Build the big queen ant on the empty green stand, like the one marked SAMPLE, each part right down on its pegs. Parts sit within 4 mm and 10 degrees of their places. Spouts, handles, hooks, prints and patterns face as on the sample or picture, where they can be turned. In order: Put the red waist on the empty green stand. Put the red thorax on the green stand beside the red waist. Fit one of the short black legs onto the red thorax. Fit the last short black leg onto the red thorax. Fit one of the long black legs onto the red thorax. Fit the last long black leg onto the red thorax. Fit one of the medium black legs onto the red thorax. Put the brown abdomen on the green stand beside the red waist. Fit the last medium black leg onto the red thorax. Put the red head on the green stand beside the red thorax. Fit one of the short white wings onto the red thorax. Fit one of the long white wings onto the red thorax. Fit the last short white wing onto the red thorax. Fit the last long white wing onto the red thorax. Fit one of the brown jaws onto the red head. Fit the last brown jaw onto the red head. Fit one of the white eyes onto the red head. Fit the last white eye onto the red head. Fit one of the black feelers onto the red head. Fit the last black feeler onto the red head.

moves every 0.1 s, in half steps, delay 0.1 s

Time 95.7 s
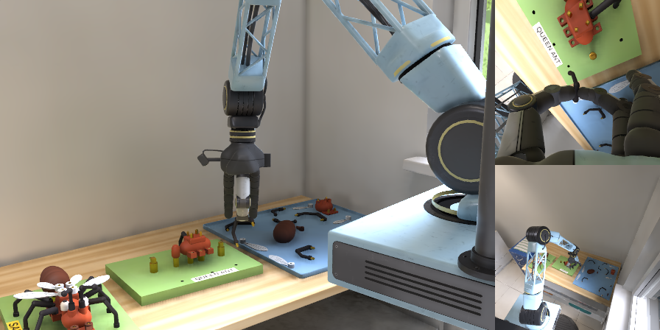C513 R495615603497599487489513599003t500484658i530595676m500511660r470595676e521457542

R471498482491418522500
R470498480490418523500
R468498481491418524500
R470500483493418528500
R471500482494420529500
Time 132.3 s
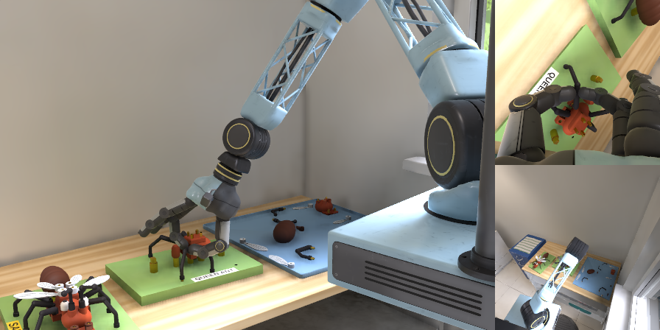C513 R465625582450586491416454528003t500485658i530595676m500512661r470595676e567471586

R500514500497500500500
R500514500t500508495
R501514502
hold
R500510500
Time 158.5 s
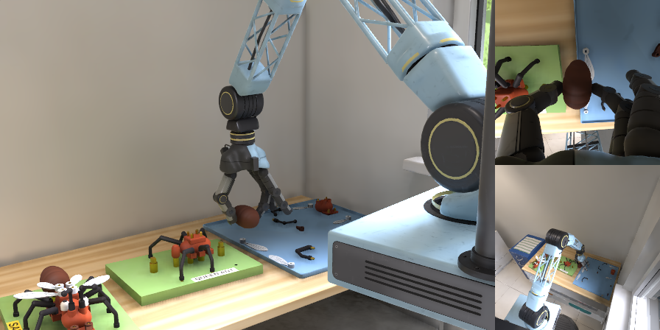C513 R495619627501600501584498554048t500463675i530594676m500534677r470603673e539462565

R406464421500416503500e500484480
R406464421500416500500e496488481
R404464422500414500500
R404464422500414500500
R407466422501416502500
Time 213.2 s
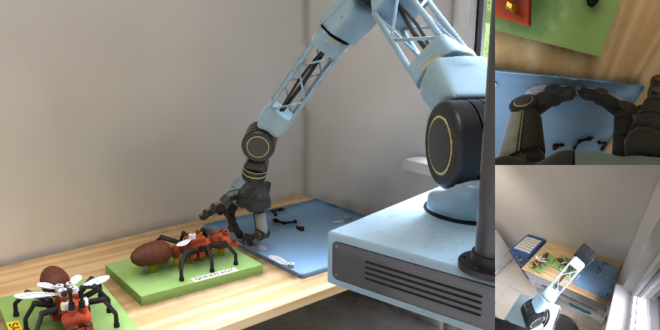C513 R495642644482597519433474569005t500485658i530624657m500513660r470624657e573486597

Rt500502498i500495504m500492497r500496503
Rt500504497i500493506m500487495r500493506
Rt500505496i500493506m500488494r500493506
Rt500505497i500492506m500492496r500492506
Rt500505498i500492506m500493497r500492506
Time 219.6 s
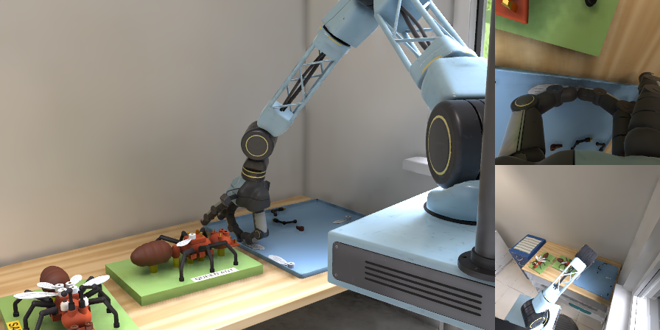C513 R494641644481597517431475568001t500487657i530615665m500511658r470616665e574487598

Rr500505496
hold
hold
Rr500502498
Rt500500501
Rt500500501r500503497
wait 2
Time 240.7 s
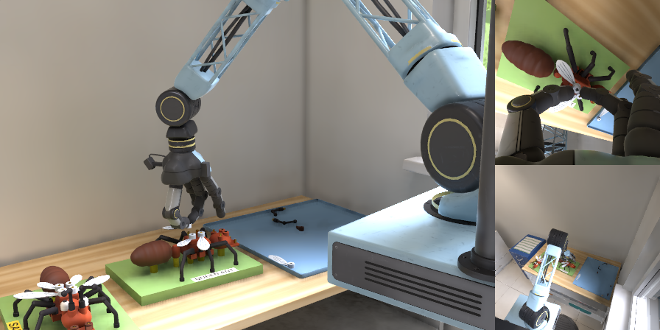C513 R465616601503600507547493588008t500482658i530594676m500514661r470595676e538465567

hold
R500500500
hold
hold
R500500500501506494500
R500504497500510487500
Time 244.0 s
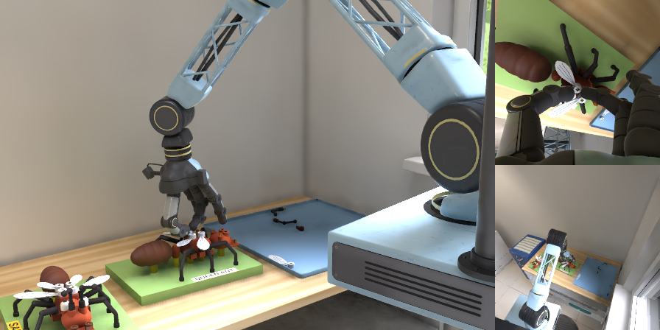C513 R465621601509599506550490586010t500483657i530594676m500516661r470595676e533468567

R500466500t500498500i500502499m500503500r500502499
R502470499i500514493m500502499r500514493
R500482500t500499501i500517491m500501499r500517491
Ri500520488r500521488
Ri500517488r500517488
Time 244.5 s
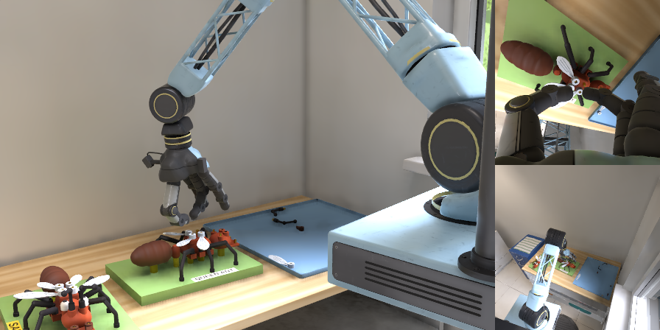C513 R465614601508599507550490586015t500480657i530608669m500518660r470608669e535464564

Ri500513491r500512491
Ri500508493r500506495
hold
Rt500502500i500503498m500498500r500504497
R500502500500498503500t500505500m500495500
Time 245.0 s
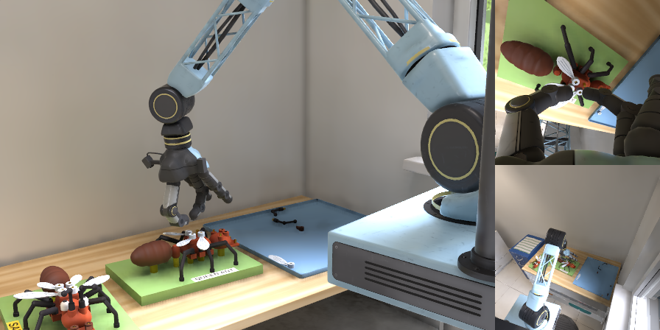C513 R465614601508599507550490586015t500480658i530623658m500518660r470623659e535464564

R498504501499496506500m500495500
R498508501499496506500t500504500m500495500
R497514500499496506500t500504500m500495500
R496516498m500495500
R499512498500498503500t500504500m500495500
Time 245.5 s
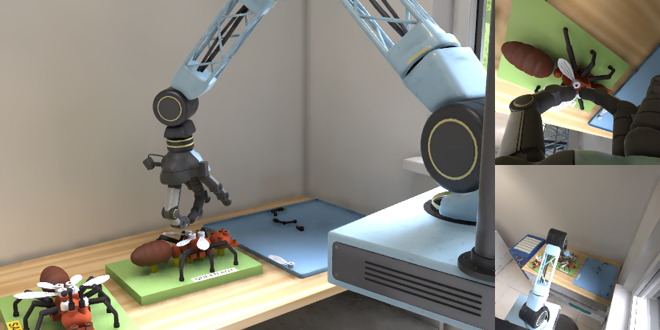C513 R465617601504600506548492587002t500486658i530625657m500511660r470625657e536464566

Rt500504500m500496500
Rt500504500
Rt500501499i500499501m500496498r500499501
Rt500501498i500495504m500495497r500494505
Rt500501498i500494505r500493506
Rt500502499i500493505m500496498r500492506
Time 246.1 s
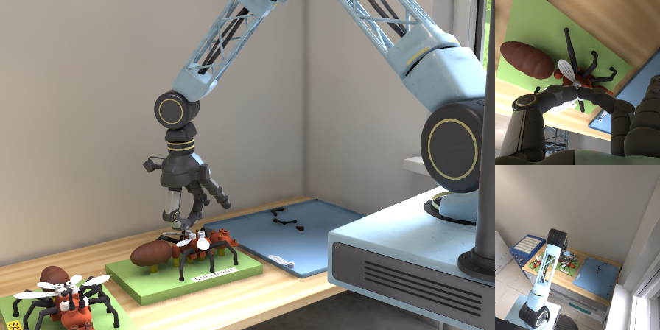C513 R464618601503600506547493588000t500488658i530624658m500508661r470623658e536465566

Ri500492506r500492506
Ri500492506r500493505
R501502502
R501506502r500497502
R500510500t500501499i500498501m500497498
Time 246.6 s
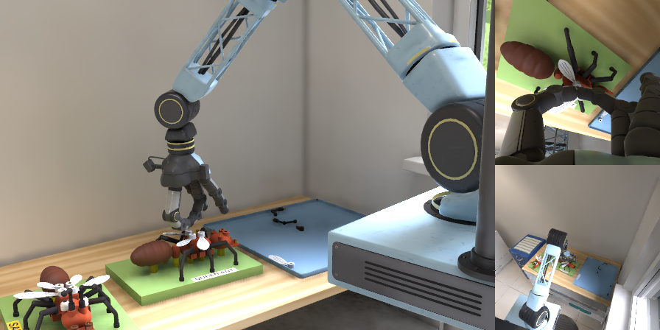C513 R465618601503600506547493588000t500488658i530612666m500508660r470612666e536465566

R500510500500500503500
R500512500
R503512500
R500512500
R500510500t500502499i500501500m500496498
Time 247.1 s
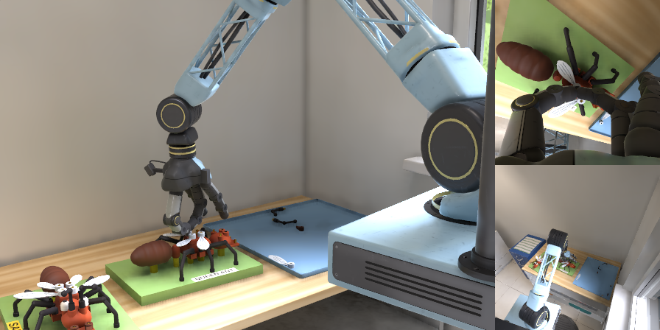C513 R465620601502600506548494588000t500488657i530610668m500507660r470611667e536466567

R500512500t500505498i500499501m500492496r500499501e499508508
R500516500t500507497i500494504m500489494r500494504
Rt500505498i500493504m500491496r500492505
Rt500503500m500495499r500494503
Ri500501499r500501499
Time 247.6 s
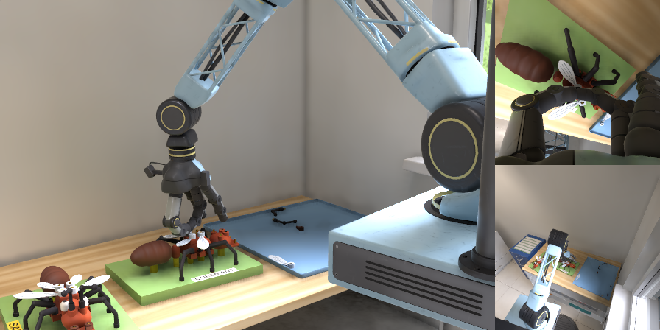C513 R464621601502600506548494588000t500489656i530607670m500507658r470607670e536467568

Ri500504497r500505497
Ri500505497r500506497
R504510502i500504497r500504497
R504506502500500497500i500503498r500503498
R504498502
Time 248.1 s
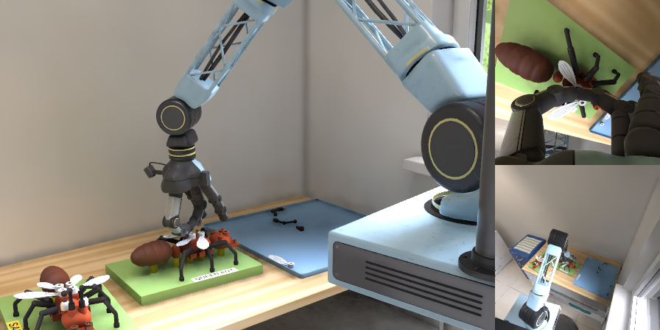C513 R464621601502600506548494588000t500489656i530609668m500507658r470610668e536467568

R504490502i500502499
R504480502
R501470502
R500472500i500499501m500494497r500499501
R500478500t500504498i500497502m500493496r500497502
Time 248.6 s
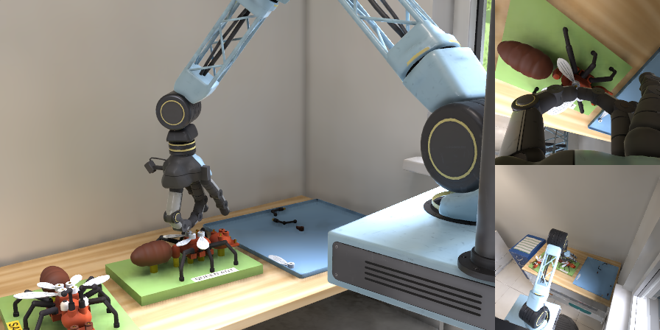C513 R465617601503600506547493588000t500488658i530612666m500507660r470612667e537465567

R500490500i500495503m500492496r500495503
Rt500505497i500494504m500491495r500495503
R500500500i500494504r500494503
Ri500492504r500492505
Rt500501499i500492505m500498499r500492505
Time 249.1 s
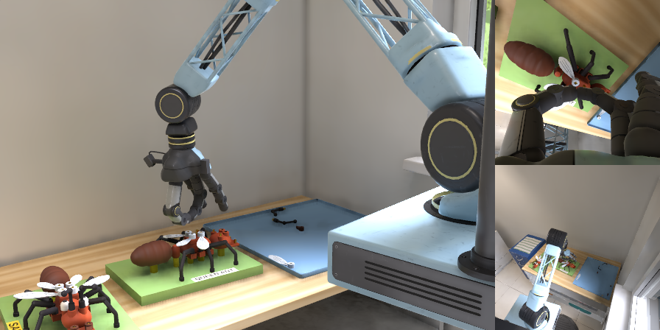C513 R465615601503600506547493588000t500488657i530606670m500507660r470606670e538463566

Rt500500499i500497501r500497502
Ri500503498m500499499r500503498
R507490500500506500500t500498499i500508495m500501499r500508495
R518478501500516500500t500493500i500514491m500508500r500516490
R546484501498536501500t500489500i500516490m500513500r500516489e525476486
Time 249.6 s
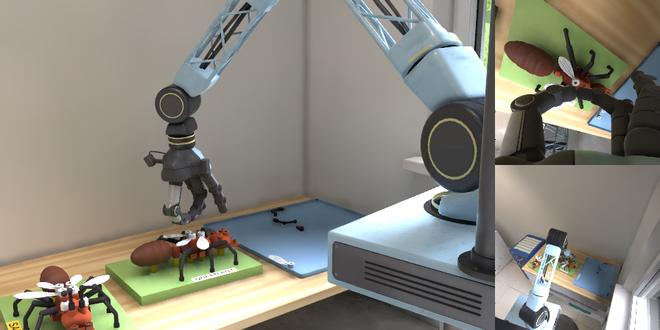C513 R465614601503600506549493587000t500487657i530603672m500508660r470604672e538463565

R570504500498558504500t500490501i500514490m500513501r500515488e526476488
R590526500498576504500i500510492r500511491e522480489
R600532500498584501500t500497500i500507494m500503500e516482488
R604538499497586500500t500499500e511488492
R604538499497586500500e510490493
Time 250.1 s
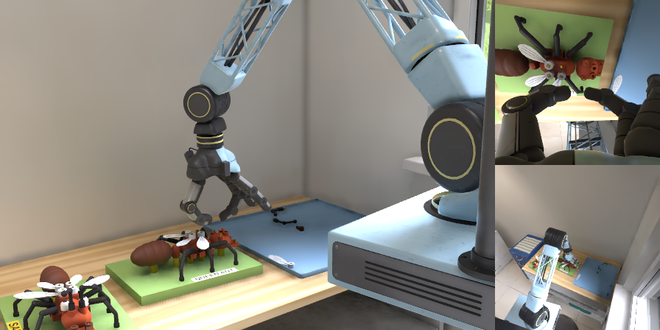C513 R483616601503600503586495551022t500477658i530622659m500521660r470624657e544457562

R603538501499586498500t500501501e508494497
R603538501500586497500e506498501
R600538500500582497500t500501500e497500500
R592536499498576497500e482504493
R574530499498562497500e473506490
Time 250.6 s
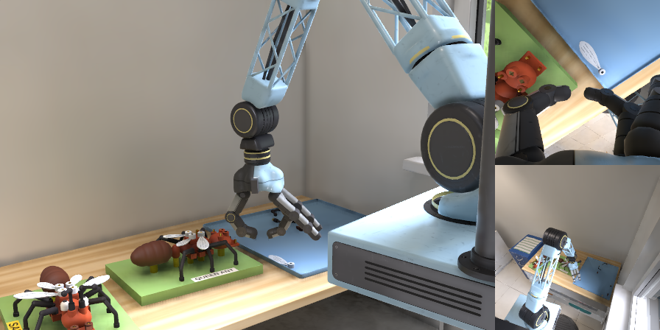C513 R510626601504600499597496477021t500477658i530624657m500521660r470625656e546456561

R557526500500548497500e474510495
R540524500500532497500e477510500
R526522498500520497500e480514503
R512518499500510497500e480512503
R506514501e482510503
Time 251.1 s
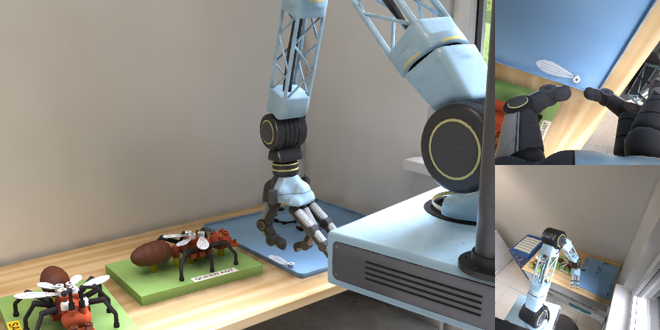C513 R523633600505600496580494441021t500477658i530624657m500521660r470625656e541458561

R501510502e488508501
R500506500500500500500e494504499
hold
hold
hold
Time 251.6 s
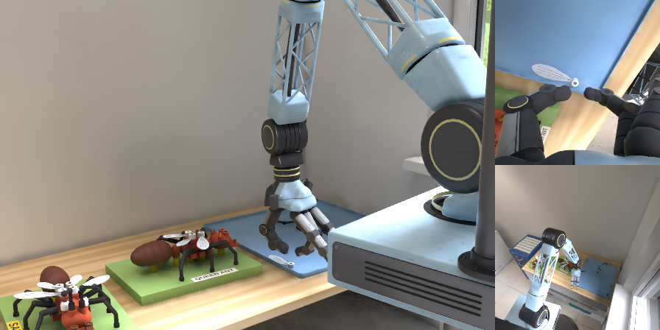C513 R524635600505600496579493439021t500477658i530624657m500521660r470625656e538460561

R498514501
R497528502
R498534504
R501530502
R502516499
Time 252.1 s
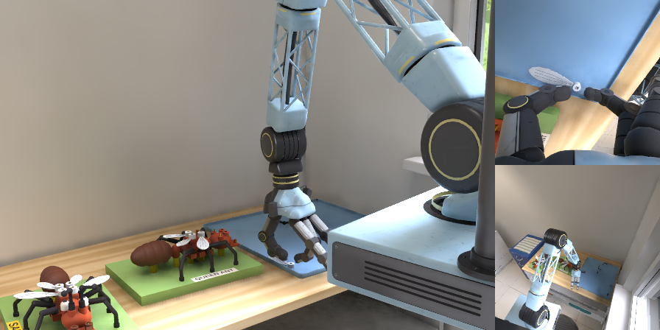C513 R524640601505600496579493439021t500477658i530624657m500521660r470625656e536463564

hold
R500500500
R500500500t500501500m500498500
Rt500505500m500495500
hold
Rm500495500
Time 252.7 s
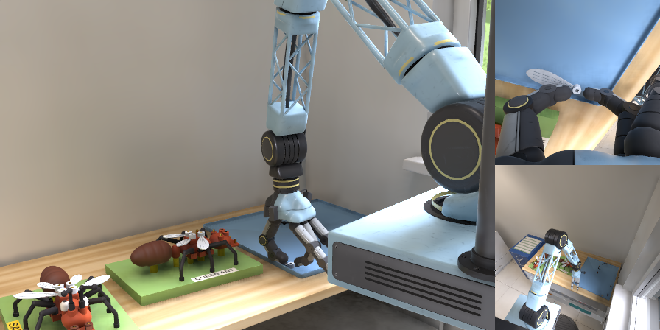C513 R524642601505600496579493439018t500478658i530624657m500519660r470625656e536465565

Rt500503500m500495500
Rt500503500m500495500
Rt500504500m500495500
Rt500500499m500498499r500499501
Rt500502497i500496503m500494496r500495504
